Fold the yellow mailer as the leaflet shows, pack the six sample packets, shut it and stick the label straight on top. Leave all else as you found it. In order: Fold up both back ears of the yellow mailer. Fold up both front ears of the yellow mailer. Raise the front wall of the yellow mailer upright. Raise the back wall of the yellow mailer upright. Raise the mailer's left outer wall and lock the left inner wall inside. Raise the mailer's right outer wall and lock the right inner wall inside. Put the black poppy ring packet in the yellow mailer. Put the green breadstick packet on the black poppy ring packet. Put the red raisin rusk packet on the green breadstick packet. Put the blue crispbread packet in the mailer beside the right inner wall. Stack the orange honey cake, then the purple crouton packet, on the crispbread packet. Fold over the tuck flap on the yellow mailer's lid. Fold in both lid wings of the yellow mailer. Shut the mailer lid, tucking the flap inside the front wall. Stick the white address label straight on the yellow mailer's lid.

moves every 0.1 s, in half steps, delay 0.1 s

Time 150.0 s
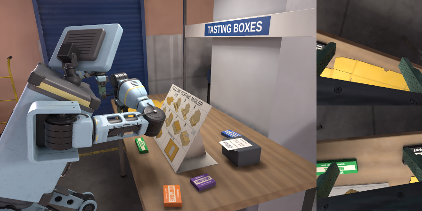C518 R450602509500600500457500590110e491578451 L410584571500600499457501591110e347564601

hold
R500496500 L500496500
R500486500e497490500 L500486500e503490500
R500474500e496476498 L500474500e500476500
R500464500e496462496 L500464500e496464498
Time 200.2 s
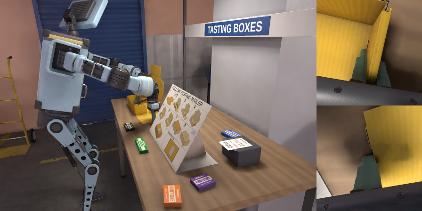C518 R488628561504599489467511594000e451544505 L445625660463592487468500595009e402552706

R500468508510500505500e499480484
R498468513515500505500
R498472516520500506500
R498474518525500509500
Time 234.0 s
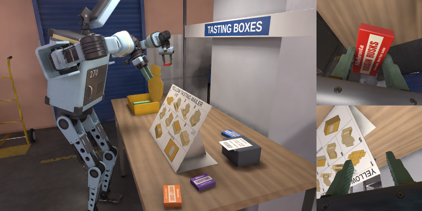C518 R486555547546588490520500598057e433506480 L514550679509596525406501533047e454518717

L453446421499500501500e512436475
L450450421e509432472
L446462419e508434471
L443470416e508432465
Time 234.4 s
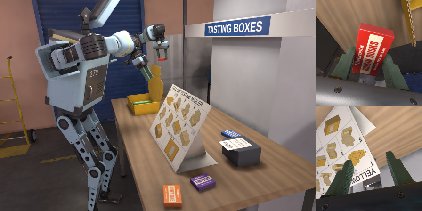C518 R486554547546588490520500598057e433505480 L504539662509596525406500533047e457505712

Re500500500 L442478415e504430461
L442486415e501430458
L439502418e508448454
L436514417e516466452
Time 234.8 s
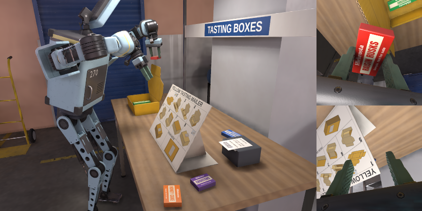C518 R486554547546588490520500598057e433506480 L491535644509596525406501533047e458490704

L437526419e523480448
L443532428e526490448
L464520457499500501500e515494469
L488508484e503494489
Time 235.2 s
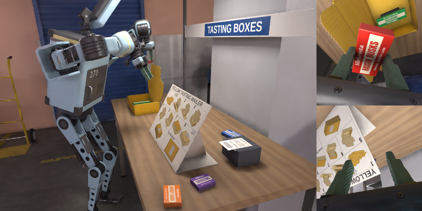C518 R486554547546588490520500598057e433506480 L478540628510596525406501533047e462484692

hold
hold
hold
hold
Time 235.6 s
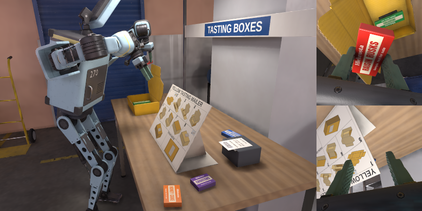C518 R486554547546588490520500598057e433506480 L478540627509597524406500533047e463483691

B500499502
B499497507
B498493515
B498489523
B497485530
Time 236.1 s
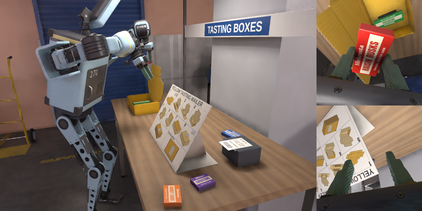C518 R487555548546588491518500598057e434506480 L477540628508597525405500531047e460483691

B496482538
B496479545
B495476551
B495473557
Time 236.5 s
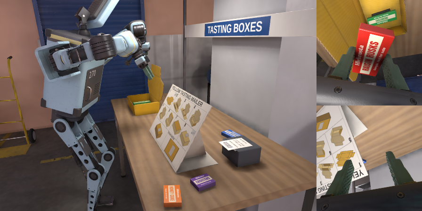C518 R489554553547588496507500600057e444506480 L470540632506597525402500521047e446483693

B495470563
B495468568
B494466572
B494464576
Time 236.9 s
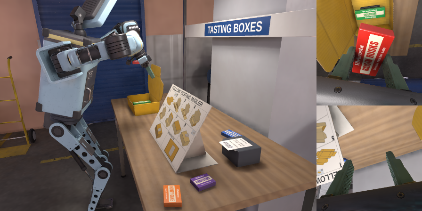C518 R490554563546588505489500599057e460506483 L457540637501597526400500502047e423483693

B494462579
B494462581
B493461583
B493461583
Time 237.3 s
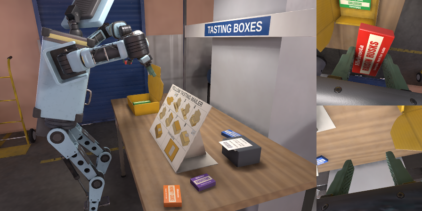C518 R489554575544588516466500594057e479506490 L440540639495597525402500478047e393483685

B494460584
B494460583
B494461581
B494463579
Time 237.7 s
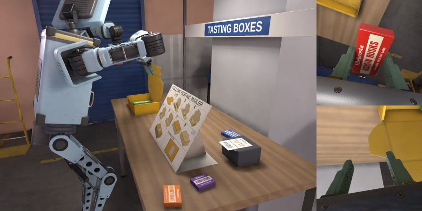C518 R485554588539588526443500582057e497506503 L422540638489597523411500455047e365483671

B494465575
B494466572
B494468568
B495470563
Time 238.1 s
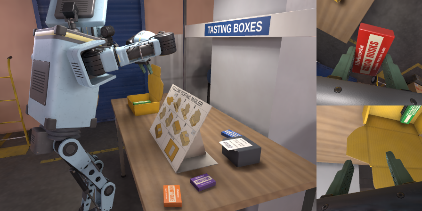C518 R479554599532588534426500567057e510506518 L406540632484597520424500436047e343483651

B495473558
B495476551
B496479545
B497482537
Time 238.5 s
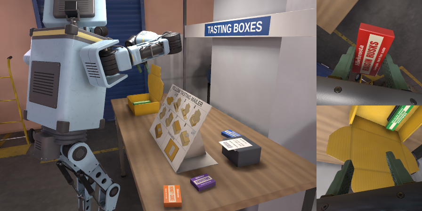C518 R473555605525588540415500553057e517506532 L395540625480597517436500423047e330483633

B497486530
B497489523
B498493516
hold
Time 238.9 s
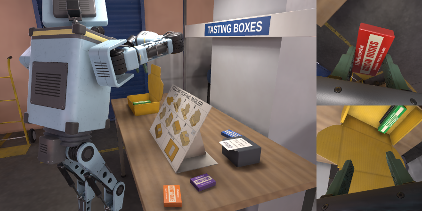C518 R470555609521588542411500545057e520506540 L390540621479597515444500417047e324483623

L499500501
hold
hold
hold
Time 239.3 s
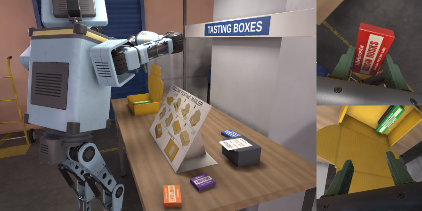C518 R469554609520588542410500544057e520506541 L389540621478597515445500417047e323483622

R540504476497524511509 L538512511496528498500
R578510454495548521500 L574528523489554497500
R596516448495556524500 L593536528487564495500
R596516450494556522509e539516425 L593536528490566495500
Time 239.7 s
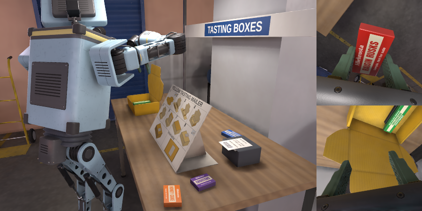C518 R474555606521590538416496554066e525508534 L393542622481597515434498425047e329486624

R595518452494556520500e533512425 L588538529492566494500
R593518453494556517500 L587542531493566493500
R593524456492554515500 L587546534495566494500
R595524457494554514509 L588548532497566494500e558536509
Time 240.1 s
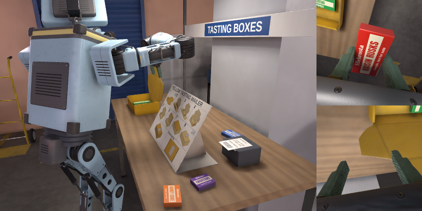C518 R495559595519595526447488584075e533512518 L413551628491599513406496465047e342494628

R595526457494554511500 L588554532499566493500e556536504
R593528456493552510500 L583558532502568493500
R592528457493548507500 L580560532503568492500
R589536454494546505509 L576568530504566493500
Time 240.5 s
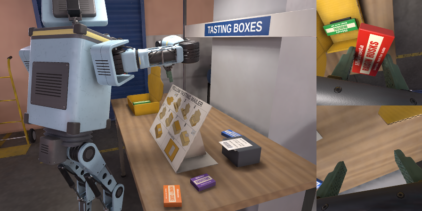C518 R515564586518597514486489598084e536516506 L432562635501599511401500514047e355502629

R588534453496546504500 L571572529506566495500
R586534452494544503500e503508462 L567576527507566493500e544552494
R584538449493542501500e502506468 L561582527509564492500e537554493
R582538447493542501507e501510466 L553588527510564490500e534560493
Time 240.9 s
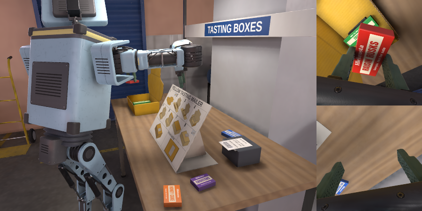C518 R537572574516599502525494597093e537519497 L450579642513599510424503565047e366514629

R579542444494538500500e500512467 L545594524512564492500e527564491
R577540441496536498500 L535590519513560493500e523560489
R574542436496534498500 L521560511509538495500
R571542433496532498500
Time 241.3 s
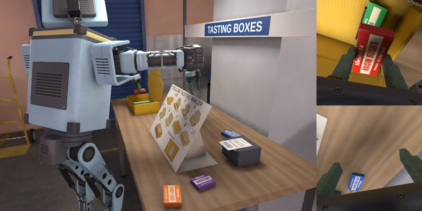C518 R555581562515599493552498585100e537521490 L459599646523597508462501592047e373528627

R569544430494532497500 L499500501501502499500
R564546428494530497500
R560544427494526497500 L500502500
R557544424496524496500
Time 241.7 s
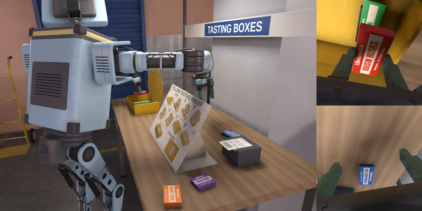C518 R570591547514598486571500570100e536524483 L460602647525597508467500595047e373530626

R556544422497524497500
R553544419497524497500
R549542418496520496500
R545540422496518496500
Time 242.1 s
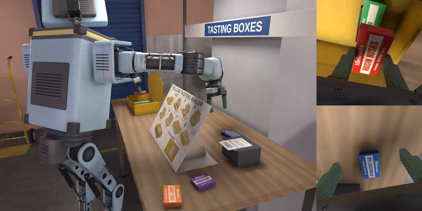C518 R582600530512597480583501556100e535526478 L460602647525597508467500594047e373530626

R528526451
R509508483499504499500
R500500500
R499500501500500500500
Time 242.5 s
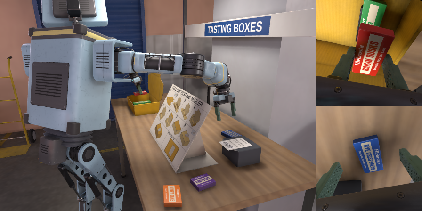C518 R588606519512597477587500549100e535528475 L460602647525597508467500594047e373530626

hold
R500500500
R508514482 L501524499
R520542451 L504568493500502500500
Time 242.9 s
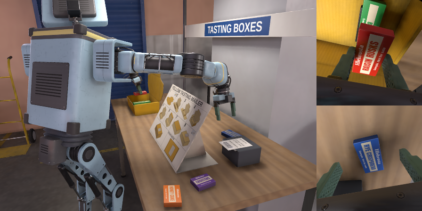C518 R588606519512597477587500549100e535528475 L460602647525597508467500594047e373530626

R527570433500498500485 L504584493500504500500
R526586440e501516510 L504558496
R520576460501500499478 L500526500501500499516
R511550479 L499510501
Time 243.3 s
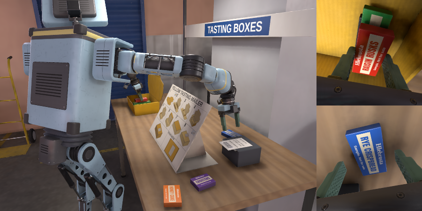C518 R593619508512597477587501550085e535530475 L461615645525597508469500595047e376538624

R502528490500500500500
hold
hold
R501500501500500500485
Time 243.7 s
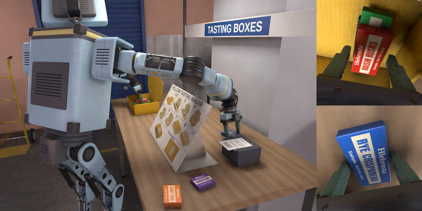C518 R594627505513597478587500549068e535533478 L461616646525596508469500595063e376539624

hold
R500500500
hold
R500500500500500500492
hold
L500496500
